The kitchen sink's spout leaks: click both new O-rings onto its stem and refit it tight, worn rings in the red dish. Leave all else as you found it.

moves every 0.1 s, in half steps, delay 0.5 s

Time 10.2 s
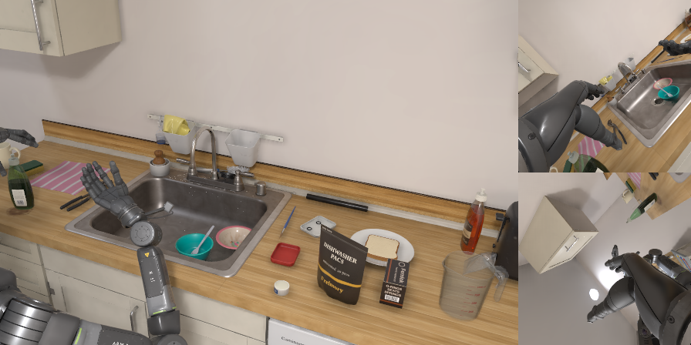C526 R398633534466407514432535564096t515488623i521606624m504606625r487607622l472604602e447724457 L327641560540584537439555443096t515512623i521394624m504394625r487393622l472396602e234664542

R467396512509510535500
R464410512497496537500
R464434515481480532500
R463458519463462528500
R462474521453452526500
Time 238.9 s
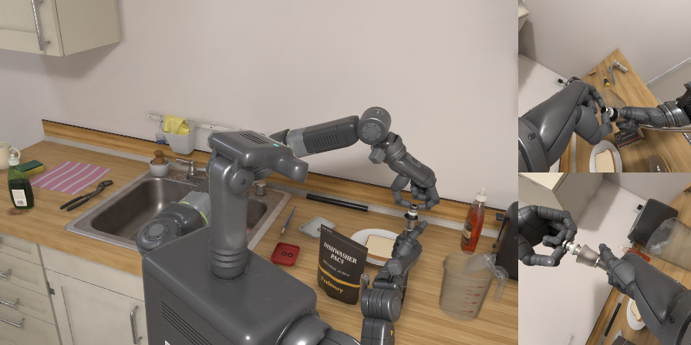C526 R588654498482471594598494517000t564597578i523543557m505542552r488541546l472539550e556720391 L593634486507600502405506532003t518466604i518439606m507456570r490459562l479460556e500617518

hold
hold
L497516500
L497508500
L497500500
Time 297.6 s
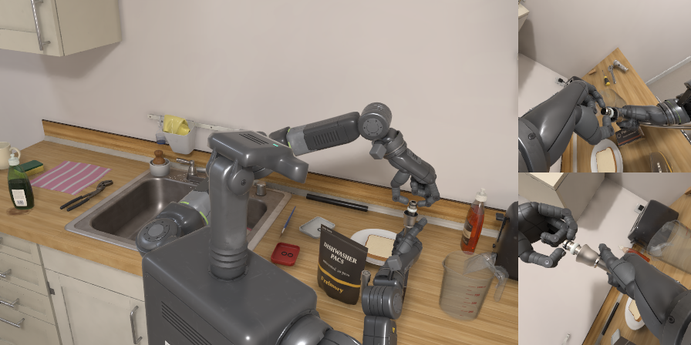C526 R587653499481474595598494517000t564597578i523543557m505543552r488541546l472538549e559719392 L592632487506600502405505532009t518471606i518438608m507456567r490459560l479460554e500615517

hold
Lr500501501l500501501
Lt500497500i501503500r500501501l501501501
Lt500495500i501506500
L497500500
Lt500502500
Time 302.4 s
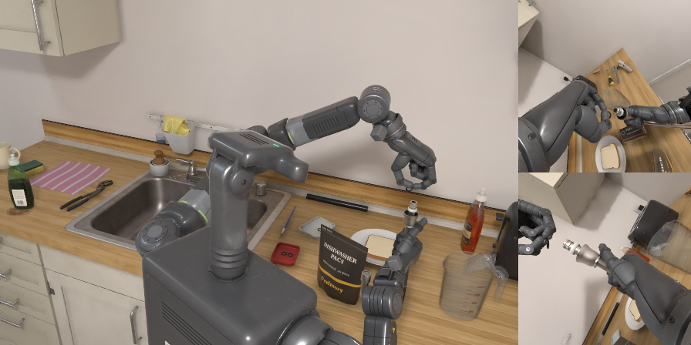C526 R588653499481474595598494517000t564597578i523543557m505543552r488541546l472538549e558719392 L591622490505600503404504527000t518460605i519447607m507455563r490457556l478458551e499611515

L459510599499466501500m500500501e460506522
L461514597500468500500t501497498
L462526593500470500500
L466540586500474500500
L469558577499478501500
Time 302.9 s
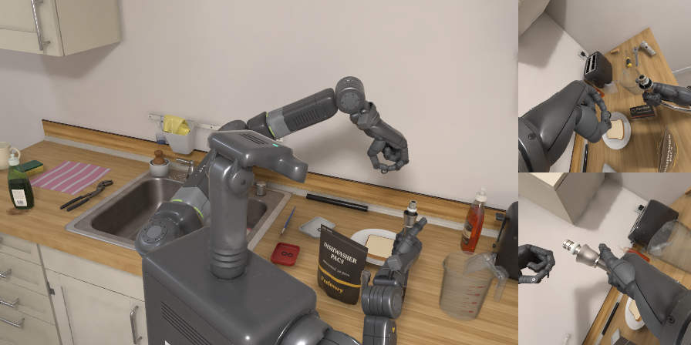C526 R587653499481474595598494517000t564597578i523543557m505543552r488541546l472538549e559719392 L581622515504600503400504499000t518460605i519447607m507456563r490457557l479458552e487611524

L471570570500480500500
L472576566500482500500e464536521
L471578565501482501500e463534517
L471578565500484500500e467536515
L474580565500484500500
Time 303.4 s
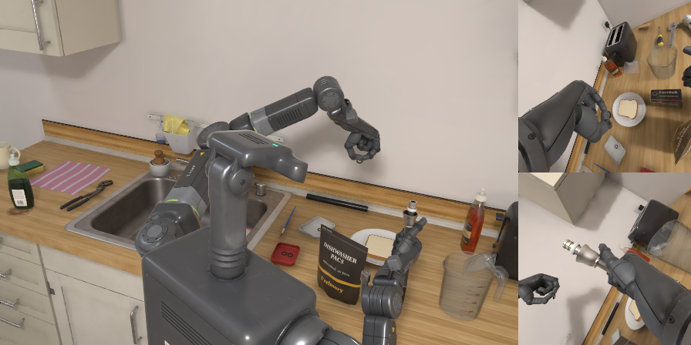C526 R587653499481474595598494517000t564597578i523543557m505543552r488541546l472538549e559719392 L572627538503600502404503473000t519460605i519447607m507456564r490457557l479458552e476615530

L474578565500482500500
L474582565500482500500
L472580566500484500500
L472578566500484500500
L474578562500484500500
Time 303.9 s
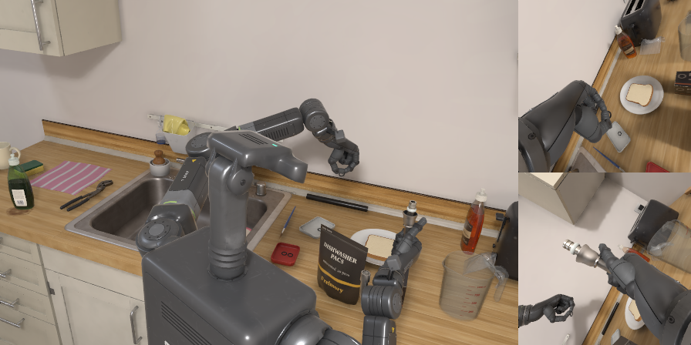C526 R587653499481474595598494517000t564597578i523543557m505543552r488541546l472538549e559719392 L565647557502600502410503457000t519460605i519447607m507456564r490457557l479458552e467625535

L475578561501484501500e499528501
L477576553501484501500
L483570542500486500500
L488570525500490500500
L494564511500494500500
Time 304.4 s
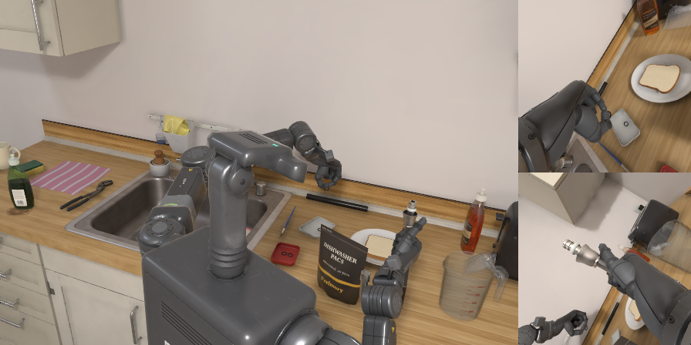C526 R587653499481474595598494517000t564597578i523543557m505543552r488541546l472538549e559719392 L557671577502600502418502442000t519460605i519447607m507456564r490457557l479458552e463635537

L499562501501494499500
L499560499501494499500
L500554497
L500546497500498500500e507514499
L501532496500498500500
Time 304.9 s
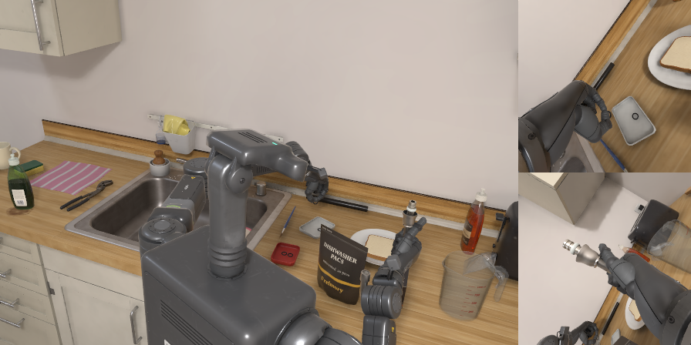C526 R587653499481474595598494517000t564597578i523543557m505543552r488541546l472538549e558718391 L552691590501600501426501433000t519460605i519447607m507456564r490457557l479458552e463643537

L500518497
L500506497
hold
hold
hold
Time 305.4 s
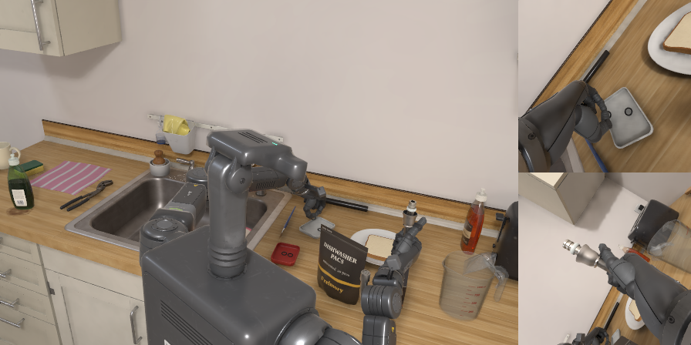C526 R587653499481474595598494517000t564597578i523543557m505543552r488541546l472538549e558718391 L551707591501600501429501430000t519460605i519447607m507456564r490457557l479458552e464650537

hold
hold
L501494496
hold
hold
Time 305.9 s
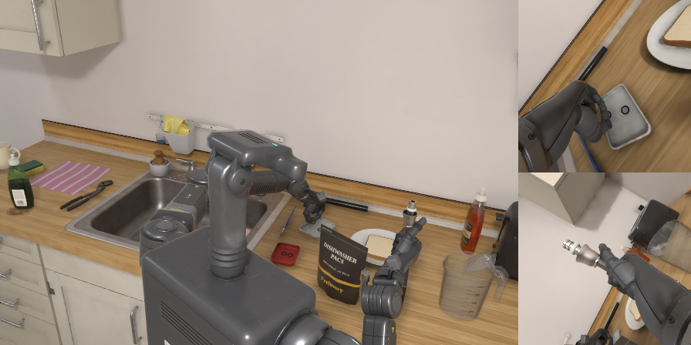C526 R587653499481474595598493517000t564597578i523543557m505543552r488541546l472538549e558719392 L551710591501600501429501429000t519460605i519448607m507456564r490457557l479458552e464651537

hold
L500502497
L501508496
L501510496
L500508497
L497506497
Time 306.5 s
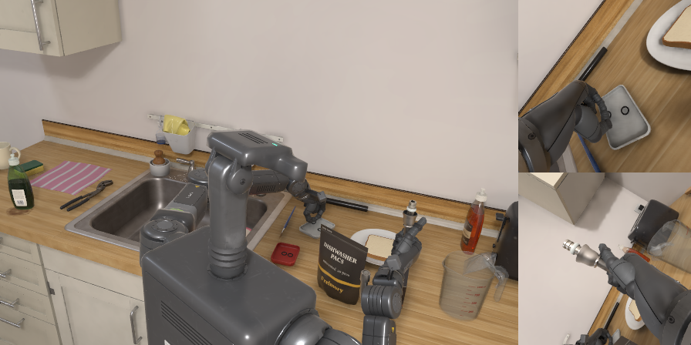C526 R587653499481474595598494517000t564597578i523543557m505543552r488541546l472538549e558719392 L552709590501600501429502429000t519460605i519448607m507456564r490457557l479458552e464651537

L499504496
L500504497
L500502497
L500500497
L500500497
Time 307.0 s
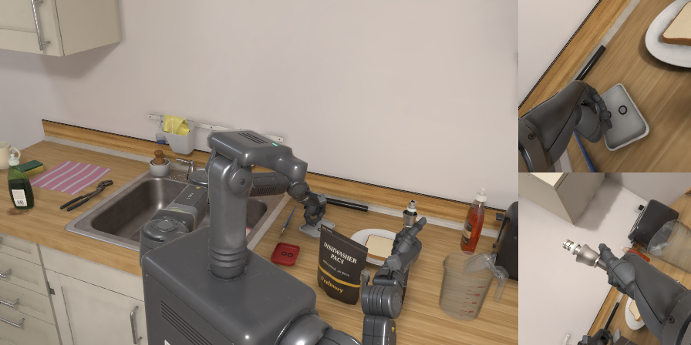C526 R587653499481474595598494517000t564597578i523543557m505543552r488541546l472538549e558719392 L552712590501600501429502429000t519460605i519447607m507456564r490457557l479458552e465652536

hold
hold
L499496496t500498499i500502499
Lt500499500i500501500
L500494497t500501500i500499500
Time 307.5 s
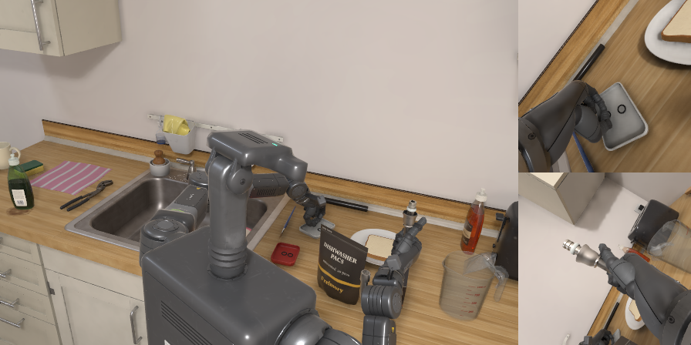C526 R587653499481474595598494517000t564597578i523543557m505543552r488541546l472538549e558719392 L552713590501600501429502429000t519460605i519447607m507456564r490457557l479458552e465652536

Lt500502500
Lt500503500i500497500
Lt499503500i499495500m500500502r500502504l500502503
Lt499502501i499495500m500501507r500501504l500501503
Lt499502501m500501507r500500504l501503503
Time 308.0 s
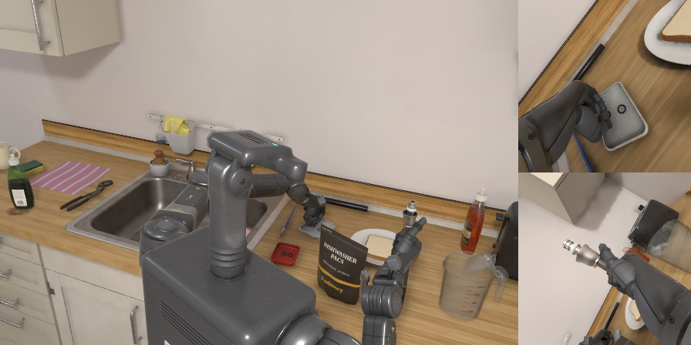C526 R587653499481474595598494517000t564597578i523543557m505543552r488541546l472538549e558719392 L552713590501600501429501429000t519461605i519447607m507456564r490457557l479458552e465652536

Lm500502504r500500503l501502503
Lm500500502l501501503
Lm499500502r500500502l500500502
L500494497r500500502l500500502
L500490497m500499502
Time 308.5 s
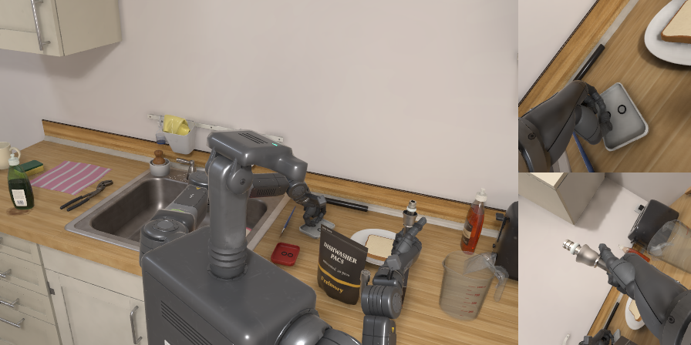C526 R587653499481474595598494517000t564597578i523543557m505543552r488541546l472538549e558719392 L552713590501600501429501429000t518464605i518442607m507456567r490459560l478460554e465652536

L500488497r500501501
L499486499r500501501l500499501
L499484499
L500484497
L500488497
hold
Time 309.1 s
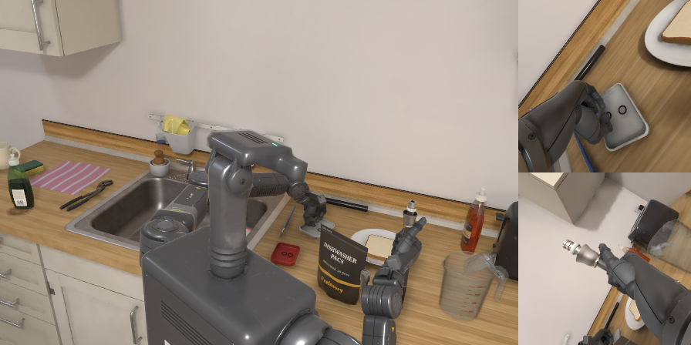C526 R587653499481474595598494517000t564597578i523543557m505543552r488541546l472538549e558719392 L552712590501600501429502429002t518465606i518441608m506457573r490459565l479462559e465652536

L500496497
hold
Lt500503500i500497500
L501498493t500504500i500496500
L504498487
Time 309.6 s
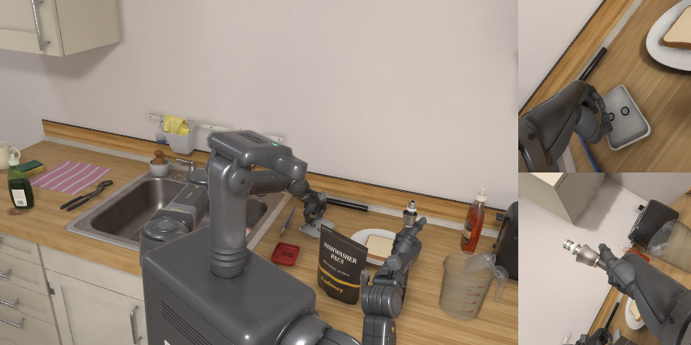C526 R587653499481474595598494517000t564597578i523543557m505543552r488541546l472538549e558719392 L552709590501600501429502429002t518465606i518441608m507456574r490460566l479461560e464651537

L506500483
L506500480
L506500480
L507498479
L507498479
L507500479
L507502482
